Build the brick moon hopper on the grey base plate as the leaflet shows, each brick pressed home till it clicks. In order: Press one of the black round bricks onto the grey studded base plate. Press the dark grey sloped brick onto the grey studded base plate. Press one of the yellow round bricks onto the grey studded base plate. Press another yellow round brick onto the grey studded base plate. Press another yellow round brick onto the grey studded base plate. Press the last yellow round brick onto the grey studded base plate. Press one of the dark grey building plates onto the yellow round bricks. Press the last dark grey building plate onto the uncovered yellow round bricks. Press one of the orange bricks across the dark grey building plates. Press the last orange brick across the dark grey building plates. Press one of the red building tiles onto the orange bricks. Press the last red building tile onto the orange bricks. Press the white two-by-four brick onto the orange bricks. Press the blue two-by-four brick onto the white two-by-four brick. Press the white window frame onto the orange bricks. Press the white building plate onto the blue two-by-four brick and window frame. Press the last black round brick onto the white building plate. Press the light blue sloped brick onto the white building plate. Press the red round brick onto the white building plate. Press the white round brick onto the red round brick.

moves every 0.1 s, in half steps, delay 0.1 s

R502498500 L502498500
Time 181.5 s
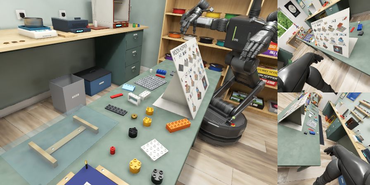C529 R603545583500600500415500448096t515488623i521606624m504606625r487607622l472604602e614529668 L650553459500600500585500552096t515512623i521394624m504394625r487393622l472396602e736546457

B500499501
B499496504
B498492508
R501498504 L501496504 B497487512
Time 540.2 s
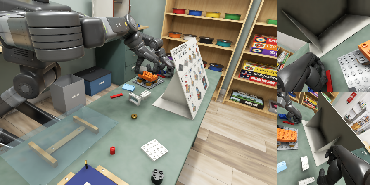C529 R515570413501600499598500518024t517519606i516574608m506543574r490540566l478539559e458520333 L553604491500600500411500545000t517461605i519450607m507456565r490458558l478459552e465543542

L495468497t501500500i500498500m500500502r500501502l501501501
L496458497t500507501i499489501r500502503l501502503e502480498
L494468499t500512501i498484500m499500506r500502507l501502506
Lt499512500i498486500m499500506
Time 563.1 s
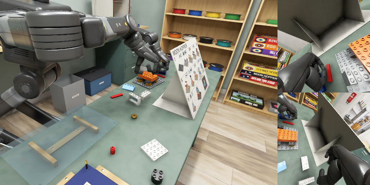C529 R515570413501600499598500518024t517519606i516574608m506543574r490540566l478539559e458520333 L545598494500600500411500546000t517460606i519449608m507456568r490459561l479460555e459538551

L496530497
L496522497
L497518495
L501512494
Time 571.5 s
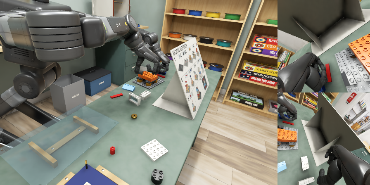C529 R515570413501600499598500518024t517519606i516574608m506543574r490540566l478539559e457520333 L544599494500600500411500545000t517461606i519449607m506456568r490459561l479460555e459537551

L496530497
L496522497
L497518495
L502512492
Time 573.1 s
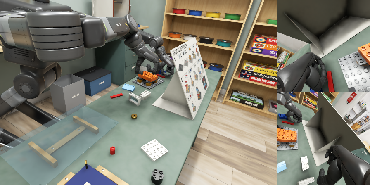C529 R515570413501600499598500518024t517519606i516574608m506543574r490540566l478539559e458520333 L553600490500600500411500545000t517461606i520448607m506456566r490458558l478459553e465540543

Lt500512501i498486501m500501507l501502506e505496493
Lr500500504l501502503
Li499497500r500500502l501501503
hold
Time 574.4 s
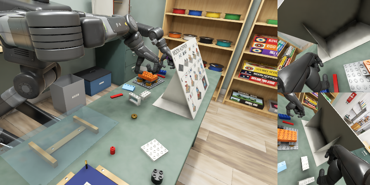C529 R515570413501600499598499518024t517519606i516574608m506543574r490540566l478539559e458520333 L553588490500600499404500528014t517474607i517432608m506457574r490460566l479461559e465533544

L495496497500434500500e518490473
L495502497500434500500
L495500497500432500500
L495500497500432500500
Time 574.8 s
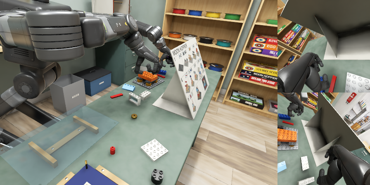C529 R515570413501600499598499518024t517519606i516574608m506543574r490540566l478539559e457520333 L552587490500600500401500484014t517474607i517432608m506457574r490460566l479461559e467530540

L495500497500432500500
L496500497502434500500e528502442
L496502497502440500500
L496502497502452500500
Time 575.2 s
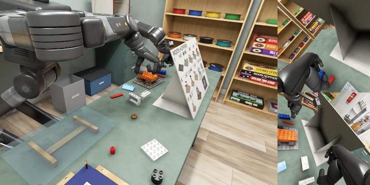C529 R515570413501600499598500518024t517519606i516574608m506543574r490540566l478539559e458520333 L552587490500600500419500441014t517474607i517432608m506457574r490460566l479461559e472530531

L495506497500466500500
L496512497500482500500
L496520499
L496520499
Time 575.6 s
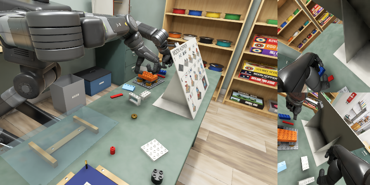C529 R515570413501600499598499518024t517519606i516574608m506543574r490540566l478539559e458520333 L552589490500600500433500426014t517474607i517432608m506457574r490460566l479461559e475531524

L496514499500500500500
hold
hold
hold
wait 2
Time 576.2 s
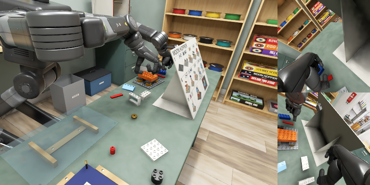C529 R515570413501600499598499518024t517519606i516574608m506543574r490540566l478539559e458520333 L552591490500600500433500425014t517474607i517432608m506457574r490460566l479461559e475532524

hold
L496494497t500495500i500505500
L496484497500502500500
L496464499500510500500i500505500
L494452501500520500500t500498500i500505500e492476521
L489456502500536500500i500505500e484476538
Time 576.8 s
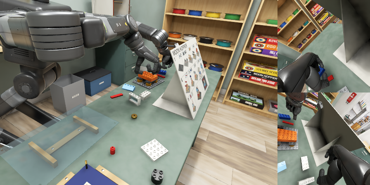C529 R515570413501600499598500518024t517519606i516574608m506543574r490540566l478539559e458520333 L552588490500600500431500427007t517469607i518437608m506457574r490460566l479461559e475531525

L485470501500550500500t500498500i500505500e478486551
L485486505500562500500t500497500i501505500e472500560
L485494505500566500500t500496500i501505500e468506561
L485500505500566500500i500505500e466508557
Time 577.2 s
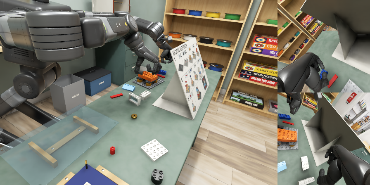C529 R515570413501600499598500518024t517519606i516574608m506543574r490540566l478539559e458520333 L550581491500600500412500453002t517467607i518443608m506457574r490460566l479461559e470526535

L483502503500568500500t500497500i500505500
L483500505500568500500t500497499
L483500505498568500500t500497499
L485500505498566500500t500496499i500501499
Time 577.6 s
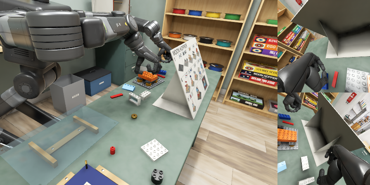C529 R515570413501600499598500518024t517519606i516574608m506543574r490540566l478539559e458520333 L547581492500600500400500498000t517463607i519448608m506457574r490460566l479461559e464527546

L485502503500560500500t500496500
L487514502500548498500t500496500
L490530500500534500500t500500499i500502499e497518504
L494548501500518500500t501499498i501503498m500500498r500500498l500499498
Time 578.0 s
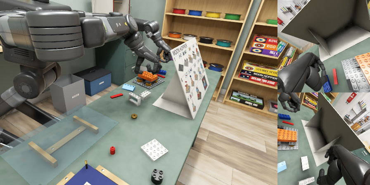C529 R515570413501600499598499518024t517519606i516574608m506543574r490540566l478539559e457520333 L545582493500600500408500538000t517460607i519448608m506457574r490460566l479461559e459530551

L496556499m500500497r500500497
L495550497m500500497r500500497l501500497
L496532497m500500497r500500497l501500498
L496514497r500499498l500500498
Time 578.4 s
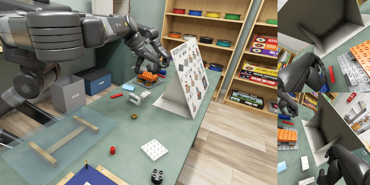C529 R515570413501600499598500518024t517519606i516574608m506543574r490540566l478539559e458520333 L544591494500600500411500545000t518461606i520449608m506457571r490460563l479460557e459534551

Lm500499498r500499498l500499499
hold
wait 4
L496514497
L496528499
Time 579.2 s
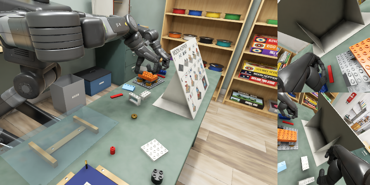C529 R515570413501600499598500518024t517519606i516574608m506543574r490540566l478539559e458520333 L544593494500600500411500545000t518461606i520449607m506456569r490459561l479460555e459534551

L494540499
L496542499
L496538497
L496530497
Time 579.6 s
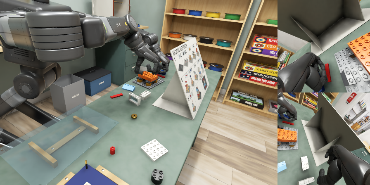C529 R515570413501600499598500518024t517519606i516574608m506543574r490540566l478539559e458520333 L544600494500600500411500545000t518461606i520449607m506456569r490459561l479460555e459538551

L495522497
L497518495i500502499
L501512494
L508510489e516504479
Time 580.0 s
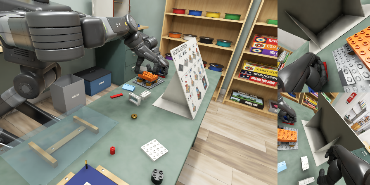C529 R515570413501600499598499518024t517519606i516574608m506543574r490540566l478539559e458520333 L545604494501600500411501545000t518461606i520450606m506456569r490459561l479460555e459540550

L523510484t500496499i500502500m500500499r500500499l500500499
L534510480m500500498r500499498l500500498
L530510481m500500497
L519510485r500499498l500499498
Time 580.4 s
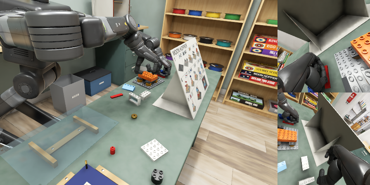C529 R515570413501600499598499518024t517519606i516574608m506543574r490540566l478539559e458520333 L549604492501600499411501545000t518461605i520451606m507456568r490459560l478460554e463540545

Lm500500498
L499508496r499500498
L496498497
L496484497
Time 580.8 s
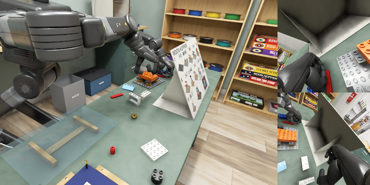C529 R515570413501600499598500518024t517519606i516574608m506543574r490540566l478539559e458520333 L553604490500600499411501545000t517461605i520450607m507456565r490458558l478459552e465540542

L496468497t501500500i500498500m500500502r500500502l501501501
L494458499t500507502i498489501m500500504l500501502
L494468499t500510499i498484500m500502506r500500505l500501504
Lt500511500i498486500m500501507r500501503l500501503
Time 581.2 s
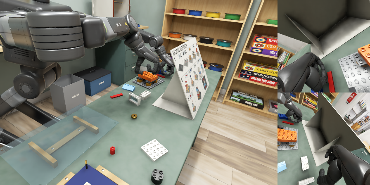C529 R515570413501600499598500518024t517519606i516574608m506543574r490540566l478539559e458520333 L553599490500600500411500545000t518462606i519447607m507456567r490458559l478459553e465538543

Lt500507500r500501503
Lt500504501r500500502l501500502
Lr500500502
L495496497r500500502
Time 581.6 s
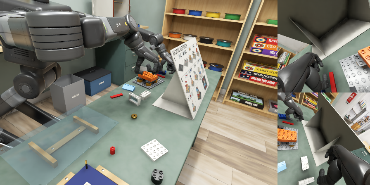C529 R515570413501600499598500518024t517519606i516574608m506543574r490540566l478539559e458520333 L553598490500600500411500545013t517473606i517433608m507457573r490459563l478460557e465537543

L495490497r500500502l500500502
L496474497500494500500
L496458497500486500500r500501501
L496450497500472500500r500501501l501501501e505472495
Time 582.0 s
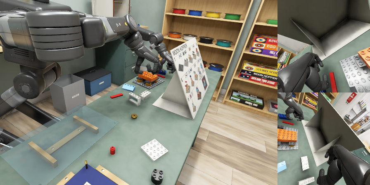C529 R515570413501600499598500518024t517519606i516574608m506543574r490540566l478539559e458520333 L553596490500600500410500544014t517474607i517433608m507457574r490459565l478460559e465536544

L495460497500456500500e508470491
L495476497502444500500
L495492497502438500500
L495498497500432500500
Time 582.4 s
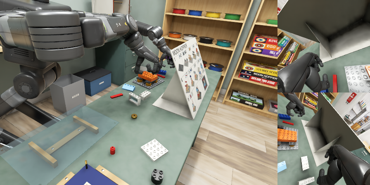C529 R515570413501600499598500518024t517519606i516574608m506543574r490540566l478539559e458520333 L552588490500600500402500518014t517474607i517433608m507457574r490460566l479461560e465530543

L495500497500432500500
L495500495500432500500
L496500497500432500500e529500449
L496502497500434500500
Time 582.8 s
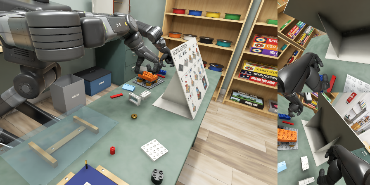C529 R515570413501600499598500518024t517519606i516574608m506543574r490540566l478539559e458520333 L552587490500600500404500472014t517474607i517433608m507457574r490460566l479461560e469529537

L496500499502436500500
L494502499502446500500
L495504497500458500500
L496510497500474500500
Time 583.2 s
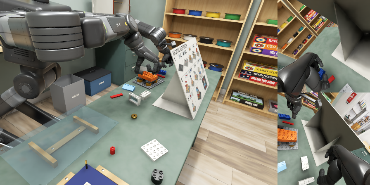C529 R515570413501600499598500518024t517519606i516574608m506543574r490540566l478539559e458520333 L552587490500600500425500434014t517474607i517433608m507457574r490460566l479461560e474529527

L496516499500488500500
L496520497
L496516499
L498510498
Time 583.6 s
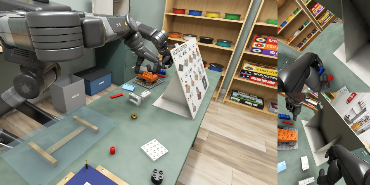C529 R515570413501600499598499518024t517519606i516574608m506543574r490540566l478539559e458520333 L552590490500600500433500425014t517474607i517433608m507457574r490460566l479461560e475531524

hold
hold
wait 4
L496494499t500495500i500505500
L496484499
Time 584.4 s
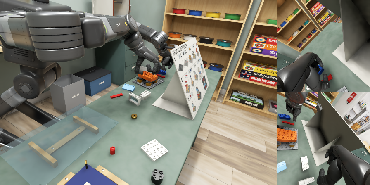C529 R515570413501600499598500518024t517519606i516574608m506543574r490540566l478539559e458520333 L552591490500600500433500426014t517474607i517433608m507457574r490460566l479461560e475532524

L494464499500508500500i500505500e496480507
L492452500500520500500t500498500i501505500
L489454502500538500500i501505500
L487470504500552500500t500498500i501505500
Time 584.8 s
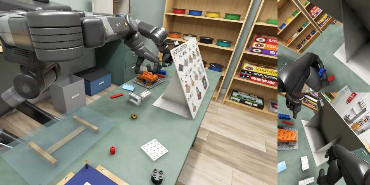C529 R515570413501600499598499518024t517519606i516574608m506543574r490540566l478539559e457520333 L551585490500600500429500430006t517469607i518438608m507457574r490460566l479461560e474528527

L485486503500560500500t500497500i500505500
L485494505500566500500t500496500i500505500
L483500505500568500500t500496500i500505500e469504555
L483500505500568500500i501504500
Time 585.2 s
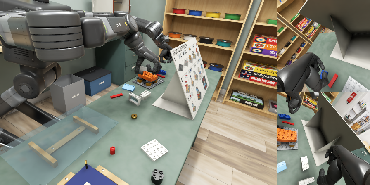C529 R515570413501600499598500518024t517519606i516574608m506543574r490540566l478539559e458520333 L549581491500600500407500463000t517466607i519445608m507457574r490460566l479461560e469526538

L483500505500568500500t500497500
L485500505500568500500t500497500
L485502505500566500500t500496500
L485502505498560500500t500495499
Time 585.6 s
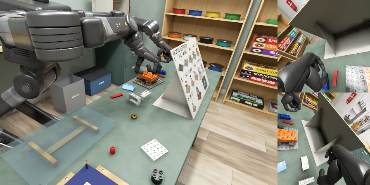C529 R515570413501600499598500518024t517519606i516574608m506543574r490540566l478539559e458520333 L546581493500600500400500510000t517462607i520448608m507457574r490460566l479461560e462527548

L487512504498548500500t500498499i500502499l500500499
L491528502500534500500t500498498i500503498m500500498r500500498l500500498e497518504
L494550499500518500500m500500497r500500497l500500497e503522496
L496558497t501498498r500500497
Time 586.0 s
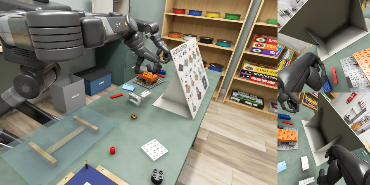C529 R515570413501600499598499518024t517519606i516574608m506543574r490540566l478539559e458520333 L544583494500600500410500543000t517460607i519448608m507457573r490460566l479461559e459530552

L495550497m500500497r500500497l501499498
L495532497r500499498l501499498
Lm500499498r500499498l500499498
hold
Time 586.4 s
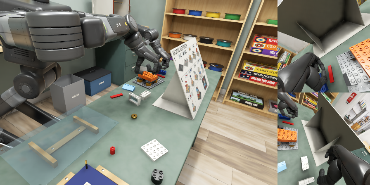C529 R515570413501600499598500518024t517519606i516574608m506543574r490540566l478539559e458520333 L544593494500600499411500545000t518460606i519449607m507457569r490460562l479460556e459533551

L496500497
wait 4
Lt500498499
hold
hold
L498514498
L498526500t500499499
L496540499
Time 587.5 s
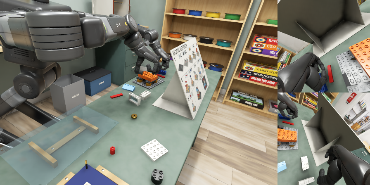C529 R515570413501600499598499518024t517519606i516574608m506543574r490540566l478539559e458520333 L544594494500600499411500545000t517460606i519449607m507456568r490459561l478460555e459534551

L496542499
L496538497
L496530497
L496522497
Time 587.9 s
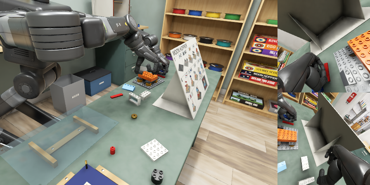C529 R515570413501600499598500518024t517519606i516574608m506543574r490540566l478539559e458520333 L544602494500600499411500545000t517461606i519449607m507456568r490459561l478460555e459538550

L496518497
L501512494i500501500
L508510489502500500500t501496498i501502499m500500499r500499499
L524510482m500500498r500499498l500499498
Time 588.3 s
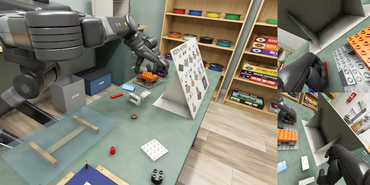C529 R515570413501600499598499518024t517519606i516574608m506543574r490540566l478539559e458520333 L545604494501600499411501545000t517461606i520450606m507456568r490459561l478460555e460539550

L534510480m500500497r500499498
L530510481i500502500r500499498
L517508487l501500499
L505508493r500500499
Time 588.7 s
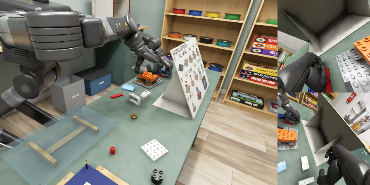C529 R515570413501600499598500518024t517519606i516574608m506543574r490540566l478539559e458520333 L551604491500600499411501545000t518461605i520450606m507456566r490458559l478459553e464540544

L499506496m500500499e509502485
L496496497t501496499i500503499
L495484497
L495468497t501500500i499498500m500500502r500500501l500500501
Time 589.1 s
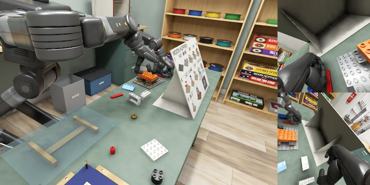C529 R515570413501600499598499518024t517519606i516574608m506543574r490540566l478539559e458520333 L553604490500600500411500545000t517461605i520450607m507456565r490458558l479459552e465539542

L496456497t500507502i498489501m499500506r500502503l501501504
L496468497t500510500i498484501m499501505r500502506l501503504
Lt499511501i498486501m500500503r500500504l500501505
Lt500508500i499492500m500500502r500500504l500500504
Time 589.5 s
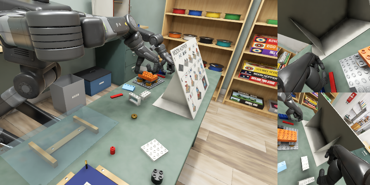C529 R515570413501600499598499518024t517519606i516574608m506543574r490540566l478539559e457520333 L553598490500600500411500545003t518466607i518440608m506456569r490460561l479461556e465536543

L496500497t500504500m500500505
Lm500500504
L495494497r500500501
L495490497
